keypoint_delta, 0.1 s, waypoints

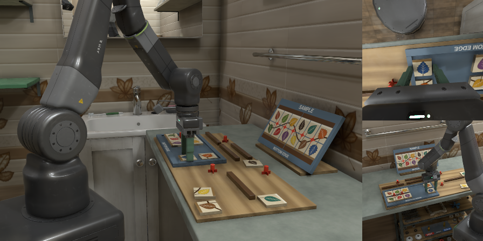R 17 328 998, 0 100 0, -21 0 98, 54. Base. Camera 1215, 0 22 98, 100 1 0

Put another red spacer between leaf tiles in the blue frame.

R505477494500500501501500501 B500500500
